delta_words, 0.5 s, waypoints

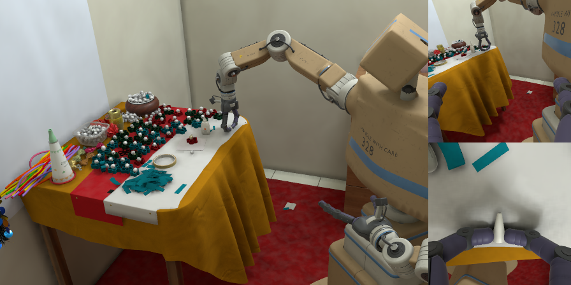R 5 868 1659, 2 100 -1, 52 0 85, 9, tips 0 -14 130, 0 12 130. L 298 738 958, -23 7 97, 97 13 22, 126, tips 0 75 146, 0 -74 147. Camera 869, -4 49 87, 100 8 0

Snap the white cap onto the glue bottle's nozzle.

R left 24 away 16 tipaway 1 close 9t500501498i500498499 L near 1 tipaway 0
